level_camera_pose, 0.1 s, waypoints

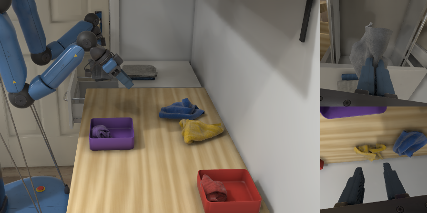R -102 582 1431, 67 74 8, -18 6 98, 36. L -301 706 2074, 14 97 20, -10 -18 98, 7. Base. Camera 1590, 1 43 90, 100 -3 0
R475646608567574508482506598036 L425676768514597520490482598007 B500500500

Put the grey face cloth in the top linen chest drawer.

L423681779509596525490476597004 B500499500
